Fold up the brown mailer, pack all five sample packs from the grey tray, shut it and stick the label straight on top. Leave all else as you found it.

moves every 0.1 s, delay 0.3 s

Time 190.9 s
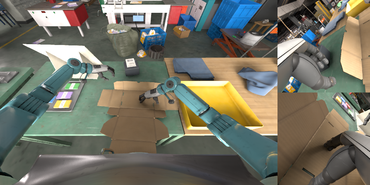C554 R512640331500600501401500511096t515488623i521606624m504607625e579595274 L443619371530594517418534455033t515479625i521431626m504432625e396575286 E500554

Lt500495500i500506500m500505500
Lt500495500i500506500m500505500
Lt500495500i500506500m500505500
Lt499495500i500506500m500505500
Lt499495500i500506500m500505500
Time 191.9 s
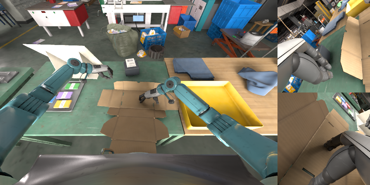C554 R512640331500600501401500511096t515488623i521606624m504606625e579595274 L443619371530594517418534455002t515464625i521448626m504448626e396575286 E500554

Lt501489496i499508497m500504498
Lt502481492i499514494m501506497
Lt505466481i498523487m501511494
Rm497498502 Lt506464479i497525486m501511494
L501504501t506465479i496524486m500511493
L505515501
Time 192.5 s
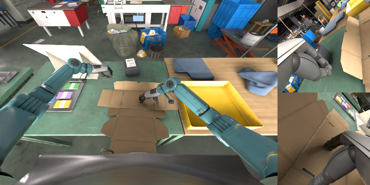C554 R512640331500600501401500511096t515488623i521606624m504606625e578595274 L443619371530594517418534455000t515457624i522451625m504452624e396575286 E500554

L508526501
L509529501e512508502
L508525495e505508497
L507515479e486511481
L507505463e469509468
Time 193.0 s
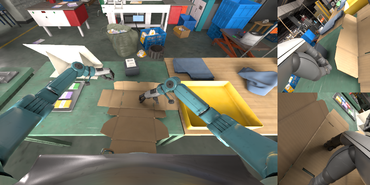C554 R512640331500600501401500511096t515488623i521606624m504606625e578595274 L445627371530594516418534455000t514454622i521451625m505452624e398577286 E500554

Rm496497502 L510499457
L517496460
L527495469
L535496481
L541499496
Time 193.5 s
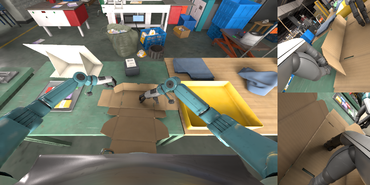C554 R512640331500600501401500511096t515488623i521606624m504606625e579595274 L450631355530594517418534455000t514454622i521451625m505452624e390581276 E500554

Rm497498502 L542503509
L538508521
L525507521
L498491504
L473478490
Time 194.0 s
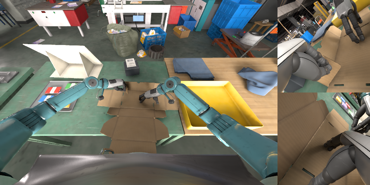C554 R512640331500600501401500511096t515488623i521606624m504606625e579595274 L470630351530594516418534455000t514454622i521451625m505452624e392583276 E500554

L457479493e467484485
L453485498500502499500
L454484494501505498500
L461484489501506497500
Rm496498501 L478490493501504498500
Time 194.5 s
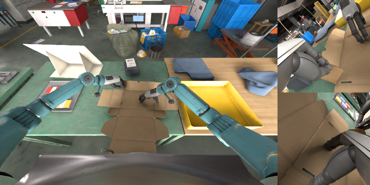C554 R512640331500600501401500511096t515488623i521606624m504606626e579595274 L461624352530594517417534455000t514454622i521451625m505452624e389580276 E500554

L493498499500502499500
L500501501
hold
L499501496t506470482i497523487m500510494
L498502481500502499500t504486492i499508495m499498498
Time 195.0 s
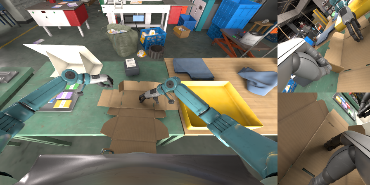C554 R512640331500600501401500511096t515488623i521606624m504607625e579595274 L448618348534593516416538462000t514454622i521451625m505452624e381576270 E500554

L497502467500504499500t502515502i500483501m499476503
L496502461500505498500t502533503i500470501m500470502
L496503460500505498500t501534504i500477501m500478502e482491473
L497503460500506498500t500522501i499483500m501486500e482489474
L497503461500506498500i499493499m501494499e485489475
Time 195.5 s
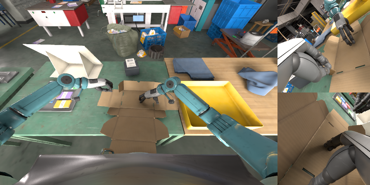C554 R512640331500600501401500511096t515488623i521606624m504606625e579595274 L447619338536592515415539465002t515458622i522443625m503440625e377576264 E500554

Rm497498501 L497506464500505498500t500502499e488491477
L498512471500503499500
L500524482500502499500
L502533492
L503537496
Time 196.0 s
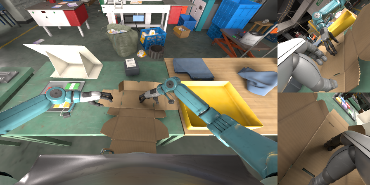C554 R512640331500600501401500511096t515488623i521606624m504606625e579595274 L445621317540591513413542473051t515486624i521420625m504420625e368570250 E500554

L507532497
L518517500
L525499506
L522480518
Rm497497502 L518470526e504493526
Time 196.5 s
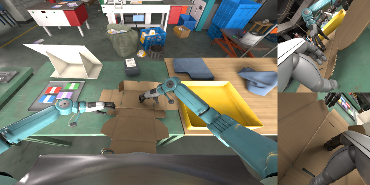C554 R512640331500600501401500511096t515488623i521606624m504606625e579595274 L448636312541590512413543474052t515487624i521420625m504420625e372578246 E500554

L526471527t500498500
L535479520t500497500
L542492506
L544505493
L539520485t500497500
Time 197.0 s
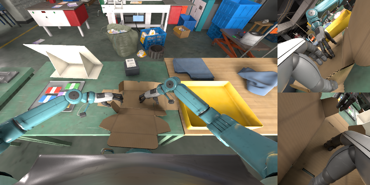C554 R512640331500600501401500511096t515488623i521606624m504606625e579595274 L462626322541591512413542474054t515489624i521420625m504420625e376579257 E500554

L525521486
Rm498497502 L499497496
L474475504
L459474503500501501500
L461480501499503503500t501501500
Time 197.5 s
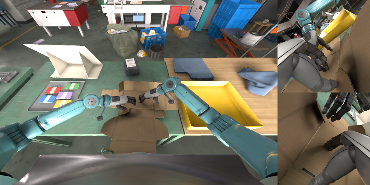C554 R512640331500600501401500511096t515488623i521606624m504607625e578595274 L479630317541591512413542474051t514486624i521420625m504420625e384585263 E500554

L476478507497507508500
L492476512497509510500
L499485509498506507500t500501500
hold
Rm497497502
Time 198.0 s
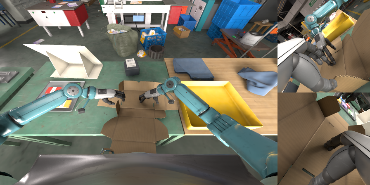C554 R512640331500600501401500511096t515488623i521606624m504606625e579595274 L463616320534594508409535479051t515486624i521420625m504420625e375575262 E500554

hold
L502501505500501502500t500504500i500496500m500496500
L507504515499505507500t500510500i500490500m500490500
Rm497497501 L511506524498508512500t500515500i500486500m500486500
L513507528499508515500t500517500i500484500m500483500
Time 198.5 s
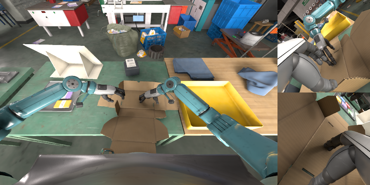C554 R512640331500600501401500511096t515488623i521606624m504606625e578595274 L463614321530595506406531482052t515486624i521420625m504420625e376573266 E500554

L514507528499508516500t500517499i500487500m500483500
L514507528499509515500
L512511525499508513500i500494499e534491532
L508524517499505509500i500497499
Rm497497502 L504536509500502505500
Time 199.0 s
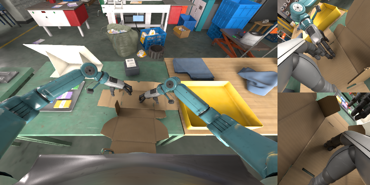C554 R512640331500600501401500511096t515488623i521606624m504606625e579595274 L469617333507600501400507496096t515509624i521398625m504397625e389573282 E500554

L502543505
L502541503
L501531501
L500521501
L500516502
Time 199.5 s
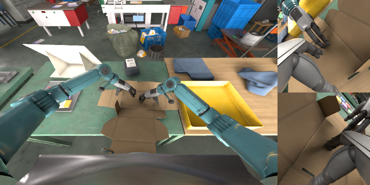C554 R512640331500600501401500511096t515488623i521606624m504606625e579595274 L471633339495600500400495503096t515512623i521395624m504394625e403575291 E500554

L499515501
Rm497497502 L498515500
Lm498497502
Lm497497502
hold
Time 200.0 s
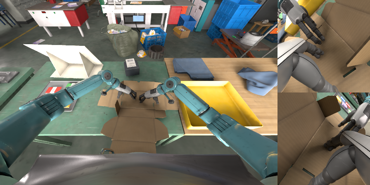C554 R512640331500600501401500511096t515488623i521606624m503607625e579595275 L472641341498600501400498503096t515512623i521395624m506396624e406579290 E500554

Lm497496503
Lm496496503
R502508501t500502501i500498501m499496501
R502492501t500505501i500495501m500495500 Lm496495502
R503473501m501495500 Lm496494501
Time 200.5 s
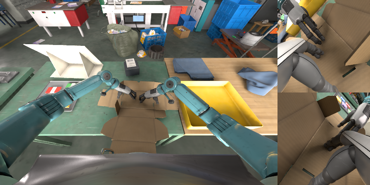C554 R512640331500600501401500511096t515488623i521606624m503606625e579595275 L472640340500600502400500503096t515512623i521395624m506396625e406580289 E500554

R508460505500503499500t500506501i500494500m501497499 Lm495494501
R517461509500505502500t500505501i500495500m501496500
R527468515500507506500i500495500m500495500 Lm494494500
R533472518501509508500i500495500m500495500
R536474519502510509500i500495500m500495500 Lm494493500
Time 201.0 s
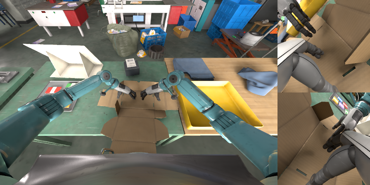C554 R515628332502600501401502514091t515493624i521598625m504601625e581592277 L472640340501600501400501503096t515512623i521395624m505395626e406579289 E500554

R536476521502510509500i500495500m500495500
R531488528502511508500t500500499i500495500m500495500
R525501535503512508500t500502499i500495500m500495500
R521510540504513509500t500503500i500495500m500495500
R519513542504514509500t500504500i500495500m500495500
